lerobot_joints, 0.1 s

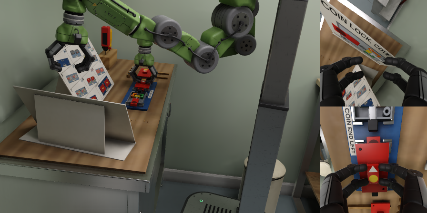R joints -23 -8 71 49 121 147 132, 485 -24 40, 0 0 -100, 98 21 0, 21, tips 18 -20 129, 18 18 129, -18 18 130, -18 -19 130. L joints 39 40 70 12 117 151 -61, 522 559 265, 11 9 -99, 75 65 14, 45, tips 18 31 131, 18 -30 131, -18 -30 131, -18 29 130. Torso joints 735. Base. Camera -54 1448 621, 26 -87 -41, -95 -32 6
{"right_j1.pos": -23.2, "right_j2.pos": -8.4, "right_j3.pos": 71.4, "right_j4.pos": 49.3, "right_j5.pos": 120.6, "right_j6.pos": 147.0, "right_j7.pos": 131.8, "right_grip.pos": 17, "right_thumb_x.pos": 18.4, "right_thumb_y.pos": -19.8, "right_thumb_z.pos": 129.4, "right_index_x.pos": 18.4, "right_index_y.pos": 17.7, "right_index_z.pos": 129.4, "right_middle_x.pos": -18.4, "right_middle_y.pos": 18.3, "right_middle_z.pos": 129.7, "right_ring_x.pos": -18.4, "right_ring_y.pos": -18.9, "right_ring_z.pos": 130.2, "left_j1.pos": 39.3, "left_j2.pos": 40.3, "left_j3.pos": 69.6, "left_j4.pos": 12.2, "left_j5.pos": 117.2, "left_j6.pos": 151.2, "left_j7.pos": -61.1, "left_grip.pos": 36, "left_thumb_x.pos": 18.4, "left_thumb_y.pos": 30.6, "left_thumb_z.pos": 131.1, "left_index_x.pos": 18.4, "left_index_y.pos": -30.2, "left_index_z.pos": 130.6, "left_middle_x.pos": -18.4, "left_middle_y.pos": -29.6, "left_middle_z.pos": 130.7, "left_ring_x.pos": -18.4, "left_ring_y.pos": 29.5, "left_ring_z.pos": 130.4, "t1.pos": 734.5, "forward.pos": 0.0, "left.pos": 0.0, "turn_left.pos": 0.0}

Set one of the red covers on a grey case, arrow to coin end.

{"right_j1.pos": -23.2, "right_j2.pos": -8.3, "right_j3.pos": 72.4, "right_j4.pos": 48.6, "right_j5.pos": 119.7, "right_j6.pos": 148.1, "right_j7.pos": 131.4, "right_grip.pos": 5, "right_thumb_x.pos": 18.4, "right_thumb_y.pos": -15.3, "right_thumb_z.pos": 127.4, "right_index_x.pos": 18.4, "right_index_y.pos": 11.1, "right_index_z.pos": 126.6, "right_middle_x.pos": -18.4, "right_middle_y.pos": 9.8, "right_middle_z.pos": 125.9, "right_ring_x.pos": -18.4, "right_ring_y.pos": -10.0, "right_ring_z.pos": 126.2, "left_j1.pos": 39.3, "left_j2.pos": 40.3, "left_j3.pos": 69.7, "left_j4.pos": 12.2, "left_j5.pos": 117.2, "left_j6.pos": 151.2, "left_j7.pos": -61.1, "left_grip.pos": 35, "left_thumb_x.pos": 18.4, "left_thumb_y.pos": 30.0, "left_thumb_z.pos": 131.1, "left_index_x.pos": 18.4, "left_index_y.pos": -30.0, "left_index_z.pos": 130.6, "left_middle_x.pos": -18.4, "left_middle_y.pos": -29.1, "left_middle_z.pos": 129.9, "left_ring_x.pos": -18.4, "left_ring_y.pos": 29.1, "left_ring_z.pos": 130.4, "t1.pos": 734.6, "forward.pos": -0.1, "left.pos": -0.1, "turn_left.pos": 0.0}
